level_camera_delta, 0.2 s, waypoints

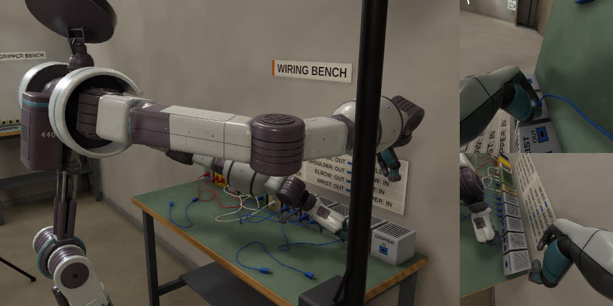R 488 435 1234, 20 98 -1, 4 0 100, 14, tips 24 34 133, 26 83 136, 9 55 93. L 386 686 1350, 57 70 42, -61 2 79, 2, tips 20 -43 153, 24 -74 155, 9 -56 79. Base. Camera 739, 0 27 96, 100 2 0

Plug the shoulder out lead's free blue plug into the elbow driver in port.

R500500500500500500499t500499500i499499500m500500500 L500498498500501499499t501493498i501508498m500500500
